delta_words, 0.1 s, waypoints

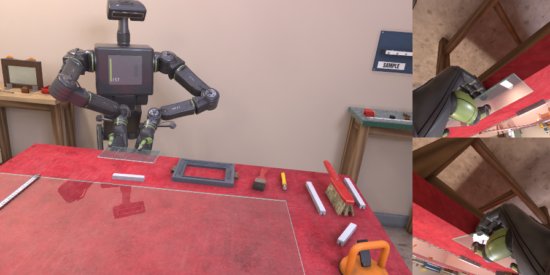R -370 592 1386, 1 -2 -100, 7 100 -2, 17, tips 15 31 124, 21 63 125, 4 63 125, -13 63 121, -27 65 109. L -242 595 1369, -21 -1 -98, 5 -100 0, 17, tips 15 -30 124, 21 -62 125, 4 -63 125, -13 -63 121, -28 -65 109. Base. Camera 593, 2 35 94, 100 -7 0

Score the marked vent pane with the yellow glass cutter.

R away 20 tipaway 0 open 1t500500500i500500500m500500500r500501500l500500500 L right 5 away 20 tipaway 0 close 1t500499500i500500500m500500500r500500500l499500500 B500499500
